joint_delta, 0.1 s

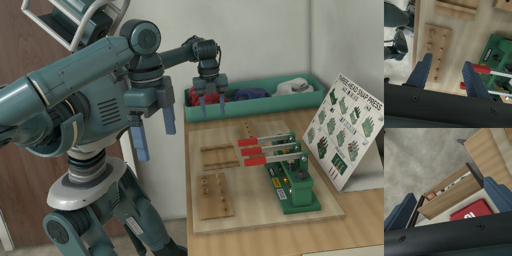R joints 129 57 -100 108 -63 105 -127, 383 -260 410, 0 0 -100, 0 100 0, 110. L joints 83 74 -70 138 99 -100 -2, 298 266 262, 0 0 -100, 91 41 0, 50. Torso joints 424. Base. Camera 763 -889 735, -40 83 -39, 92 38 -12

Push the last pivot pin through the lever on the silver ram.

L500503501502504499499500 B500500500
